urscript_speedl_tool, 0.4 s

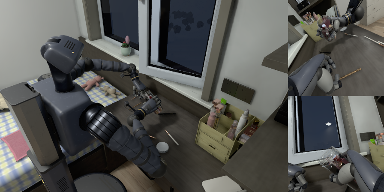R 52 743 1012, 22 35 91, 77 -63 5, 36, tips 15 22 125, 20 81 127, 4 63 125, -12 79 122, -28 82 109. L -44 819 1135, -9 99 -15, -72 4 69, 9, tips 18 -30 106, 18 -64 108, 6 -44 74, -10 -40 66, -21 -39 59. Base. Camera 880, 0 57 82, 100 0 0

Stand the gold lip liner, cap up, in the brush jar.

speedl(in_tool([0.000, 0.000, 0.000, 0.00, 0.00, 0.00]), a=5) # right
rq_move(200) # right
set_thumb([0.000, 0.000, 0.000]) # right
set_index([0.000, 0.000, 0.000]) # right
set_middle([0.000, 0.000, 0.000]) # right
set_ring([0.000, 0.002, 0.001]) # right
set_little([0.000, 0.000, 0.000]) # right
speedl(in_tool([-0.050, 0.014, 0.024, -0.07, -0.11, -0.06]), a=5) # left
rq_move(232) # left
set_thumb([0.000, 0.000, 0.000]) # left
set_index([0.000, 0.000, 0.000]) # left
set_middle([0.000, 0.000, 0.000]) # left
set_ring([0.000, 0.000, 0.000]) # left
set_little([0.000, 0.000, 0.000]) # left
set_base([0.000, 0.000, 0.000])
